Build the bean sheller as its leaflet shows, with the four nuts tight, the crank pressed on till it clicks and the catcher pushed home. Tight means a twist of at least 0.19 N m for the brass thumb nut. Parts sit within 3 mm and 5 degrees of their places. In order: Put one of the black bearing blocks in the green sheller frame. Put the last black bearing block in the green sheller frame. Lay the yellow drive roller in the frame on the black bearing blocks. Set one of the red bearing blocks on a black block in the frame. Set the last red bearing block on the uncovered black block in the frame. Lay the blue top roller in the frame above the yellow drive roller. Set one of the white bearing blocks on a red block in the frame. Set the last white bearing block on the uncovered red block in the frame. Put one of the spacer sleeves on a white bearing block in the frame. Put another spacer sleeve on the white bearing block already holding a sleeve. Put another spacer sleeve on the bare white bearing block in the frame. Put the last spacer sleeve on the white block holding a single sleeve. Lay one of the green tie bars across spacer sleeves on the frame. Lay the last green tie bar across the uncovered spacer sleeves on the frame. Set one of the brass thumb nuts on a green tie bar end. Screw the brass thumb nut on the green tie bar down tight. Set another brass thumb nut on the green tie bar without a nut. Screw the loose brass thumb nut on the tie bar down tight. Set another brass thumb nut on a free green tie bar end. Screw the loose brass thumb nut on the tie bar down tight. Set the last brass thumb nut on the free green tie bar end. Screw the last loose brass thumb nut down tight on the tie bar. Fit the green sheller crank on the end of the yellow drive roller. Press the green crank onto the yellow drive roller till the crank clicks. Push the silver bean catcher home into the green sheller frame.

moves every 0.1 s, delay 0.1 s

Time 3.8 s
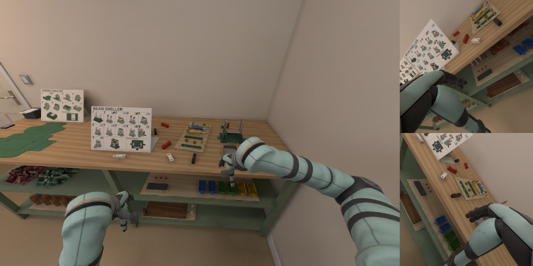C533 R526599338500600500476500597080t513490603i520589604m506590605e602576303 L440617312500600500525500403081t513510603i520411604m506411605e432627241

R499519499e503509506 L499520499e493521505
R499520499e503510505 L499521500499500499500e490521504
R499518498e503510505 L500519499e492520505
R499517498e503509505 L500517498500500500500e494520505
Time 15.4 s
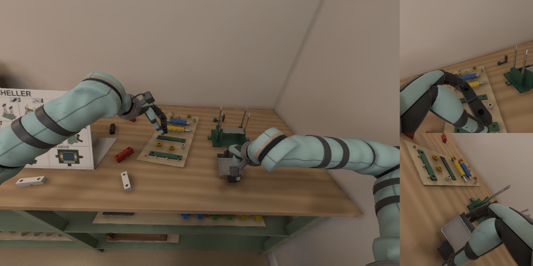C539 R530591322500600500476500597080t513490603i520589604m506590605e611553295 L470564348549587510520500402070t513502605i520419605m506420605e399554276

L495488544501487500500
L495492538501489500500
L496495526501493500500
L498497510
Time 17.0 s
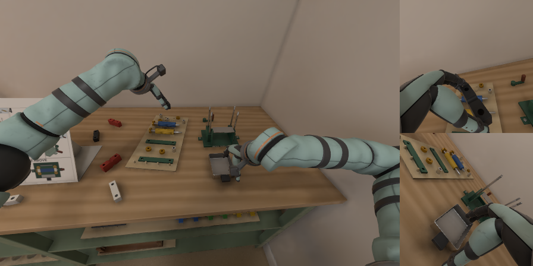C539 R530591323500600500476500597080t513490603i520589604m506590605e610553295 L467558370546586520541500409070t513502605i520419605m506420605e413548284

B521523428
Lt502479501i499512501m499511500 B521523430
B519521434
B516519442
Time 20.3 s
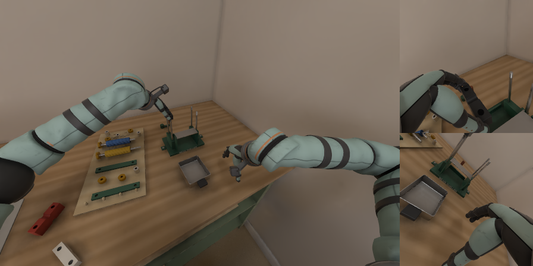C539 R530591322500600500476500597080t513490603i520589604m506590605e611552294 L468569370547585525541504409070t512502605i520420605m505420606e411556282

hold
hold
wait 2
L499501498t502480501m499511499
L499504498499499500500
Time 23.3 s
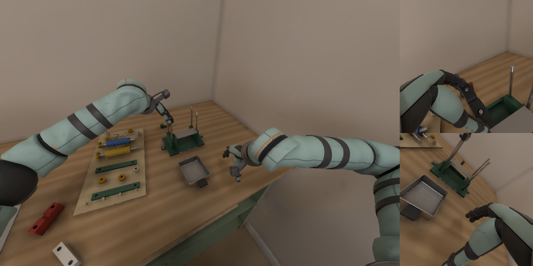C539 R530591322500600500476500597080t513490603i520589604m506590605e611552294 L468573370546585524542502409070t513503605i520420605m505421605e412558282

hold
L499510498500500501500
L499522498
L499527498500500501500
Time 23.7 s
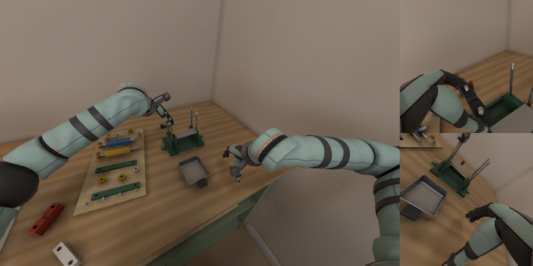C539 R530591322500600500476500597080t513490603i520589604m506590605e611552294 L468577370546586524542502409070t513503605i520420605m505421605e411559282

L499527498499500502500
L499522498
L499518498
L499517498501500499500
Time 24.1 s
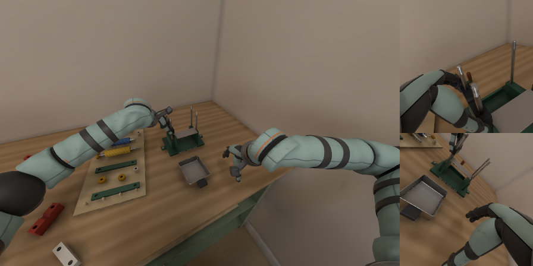C539 R530591322500600499476500597080t513490603i520589604m506590605e611552294 L468588370544587523542502409070t513503605i520420605m506421605e412565281

L499518498501500498500
L499517498501500498500
L500515499
L500507499
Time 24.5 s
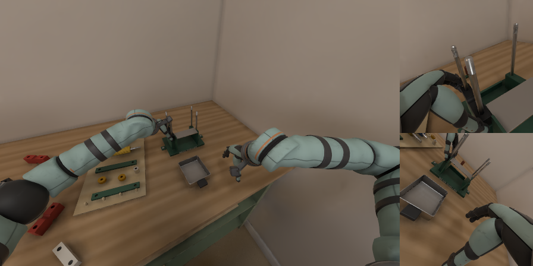C539 R530591322500600500476500597080t513490603i520589604m506590605e611552294 L468597370546586524542503409070t513503605i520420605m506421605e411570280

L499501498
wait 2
Lt501485501i499509501m500508500
Lt500495501i500503500m500503500
Lt500501500i500499500m500499500
Lt500501500i500499500m500499500
Lt500501500i500498500m500498500
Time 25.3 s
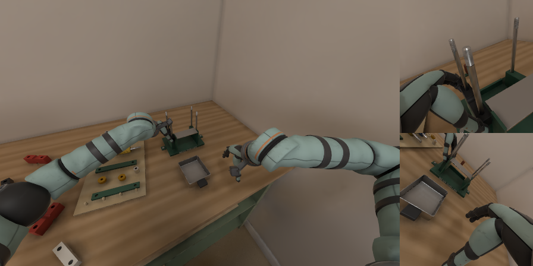C539 R530591322500600500476500597080t513490603i520589604m506590605e611553294 L468598370546586524542503409073t513504605i520419605m506420605e411572279

Lt500501500i500498500m500498500
Lt500504499i500496500m500492500
Lt500505499i500494499m499492500
Lt500504499
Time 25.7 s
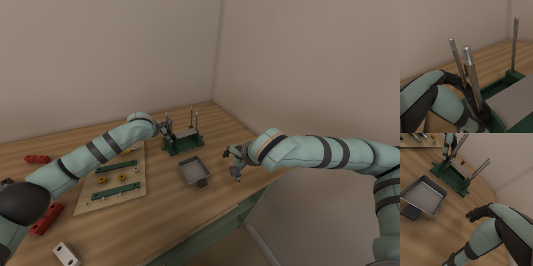C539 R530591322500600500476500597080t513490603i520589604m506590605e611552294 L468598370546586524542503409079t513507604i521415605m506416605e412572279

hold
R499496500 L499496498
R494487508500497500500 L494487496e494492499
R488477516500494500500 L490475494e489486499
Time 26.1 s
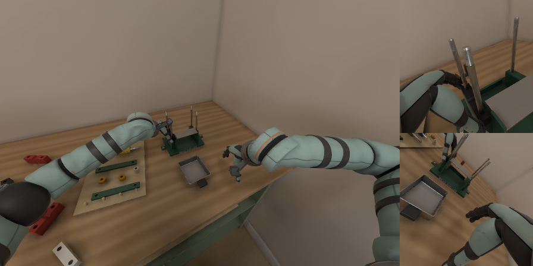C539 R530591322500600500476500597080t513490603i520589604m506590605e610552294 L468598370546586524542503409081t513511603i521411604m505410605e411571279

R484468523500493500500 L491462494e491481501
R482463528501492500500 L494452496e496476503
R482460529501491500500 L497447498e501472505
R482460529500492501500 L499447497e502471505
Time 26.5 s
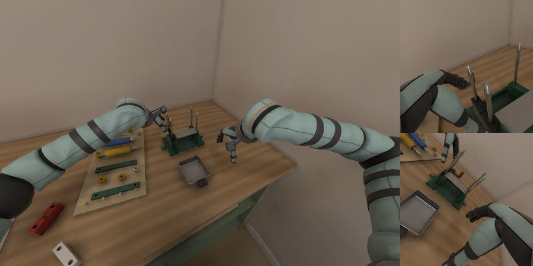C539 R524578333500600499466501594080t513490603i520589604m506590605e605550300 L465583368546585524542503409081t513511603i521411604m505410605e408563280

R482469531499495505500 L497450489500503502500
R480480534497497509500 L492455480499507505500
R477490539495499512500 L486468469499510508500
R475497543495499514500 L481480459499513510500
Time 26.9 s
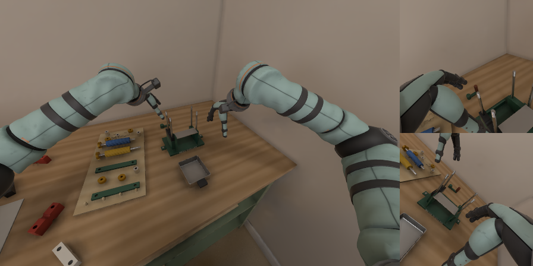C539 R516565347494600496458501591080t513490603i520589604m506590605e595549307 L463562364544587521537504407081t513511603i521411604m505410605e405551280

R474500544495499515500 L479490453499514511500
R474500545495500515500 L479496451499515512500
R475500545494500514500 L479497450500515512500
R476500544494499514500 L479498450500515512500
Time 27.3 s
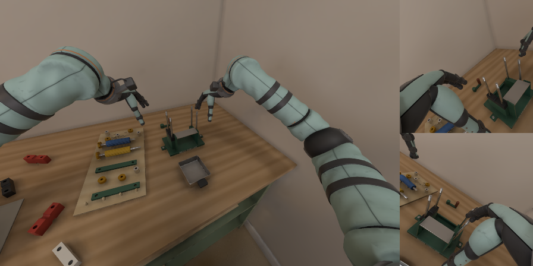C539 R504564366473595486456501590080t513490603i520589604m506590605e581555313 L455557344532594514517508402081t513511603i521411604m505410605e392547270

R479501538496500512500 L479499450500515512500
R483501530497501510500 L479499451500514512500
R491500516 L479498450500514512500
L480498451499514512500
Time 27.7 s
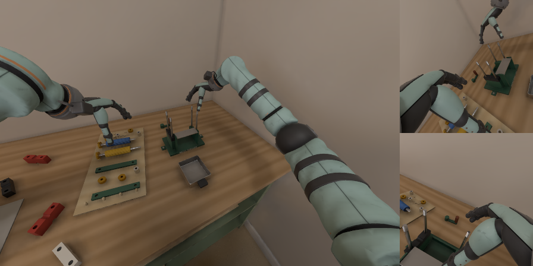C539 R495564383457587477454501589080t513490603i520589604m506590605e564555317 L445556323518598510494511401081t513511603i521411604m505410605e380544255

R501499499 L483499457499513511500
L487499465499510508500e488498471
L493499480499506504500
hold
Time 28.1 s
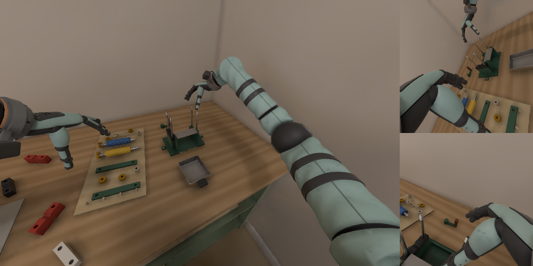C539 R494565385456587478455500589080t513490603i520589604m506590605e563555317 L437556305504600509475510404081t513511603i521411604m505410605e372541239

hold
hold
hold
hold
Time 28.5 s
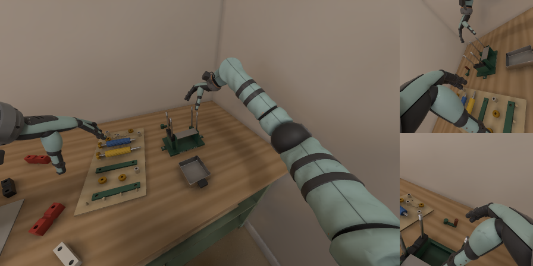C539 R494565385456587478455500589080t513490603i520589604m506590605e563555317 L436557304503600508473508404081t513511603i521411604m505410605e371541238

R501498497
R502497496 L501499498
R502497497
hold
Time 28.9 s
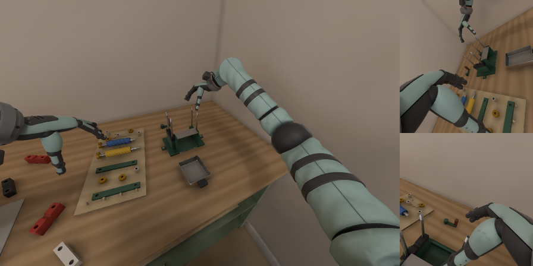C539 R494565384456587478455500589080t513490603i520589604m506590605e563555317 L436557304503600508473508404081t513511603i521411604m505410605e371541238

hold
B500502502
B500510510
B499522524
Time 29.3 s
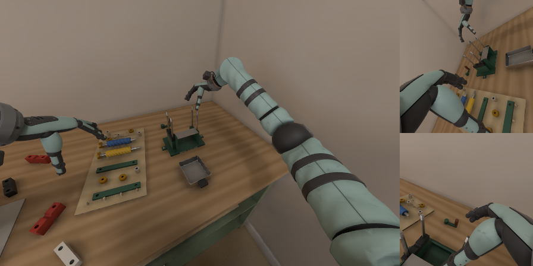C539 R494565384456587478455500589080t513490603i520589604m506590605e563555317 L436556304503600508473508404081t513511603i521411604m505410605e371541238

B498534538
B498545549
B497553558
R498498497500500500500 L497499498 B496559565
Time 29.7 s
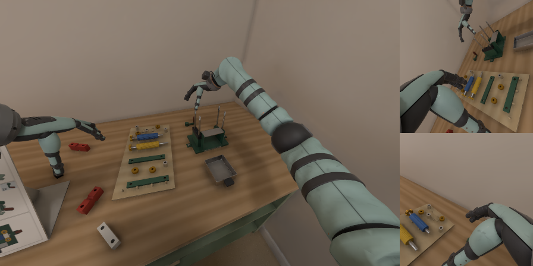C539 R493565384456587478455500589080t513490603i520589604m506590605e567555316 L435557303503600508473508404081t513511603i521411604m505410605e373541240

B496562569
R503497497 B496562569
B495559565
B496553559
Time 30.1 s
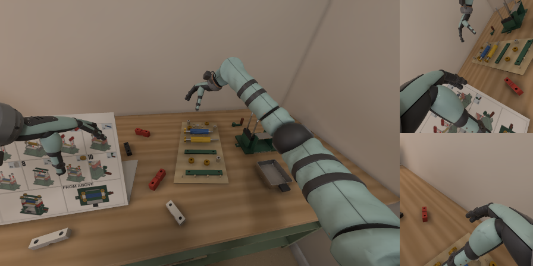C539 R494565384456587477455500589080t513490603i520589604m506590605e570555316 L436557303503600508473508404081t513511603i521411604m505410605e376541241

B497545551
L506497500500500501500 B498536540
B499524526
L505498501 B500511512
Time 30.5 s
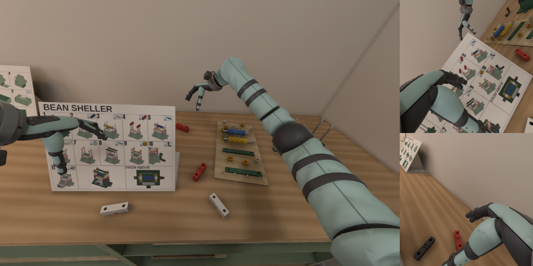C539 R495564384456587478455500589080t513490603i520589604m506590605e568555317 L437557304503600508473509404081t513511603i521411604m505410605e375541241

hold
hold
hold
hold
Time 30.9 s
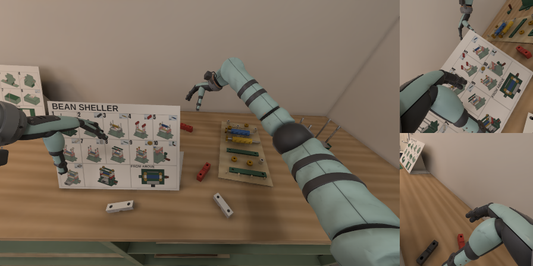C539 R494565384455586477455500589080t513490603i520589604m506590605e563555317 L436556304502600508473508404081t513511603i521411604m505410605e371541239

hold
hold
hold
hold
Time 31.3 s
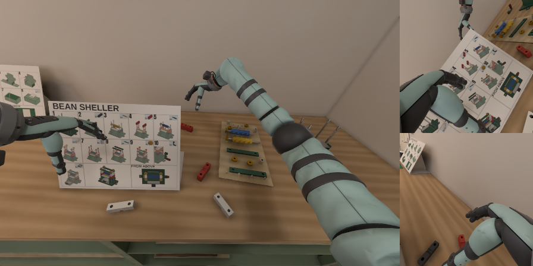C539 R494564384456587478455500589080t513490603i520589604m506590605e564555317 L436557304503600508473508404081t513511603i521411604m505410605e372541238

hold
R499511497
R496525495
R494535493
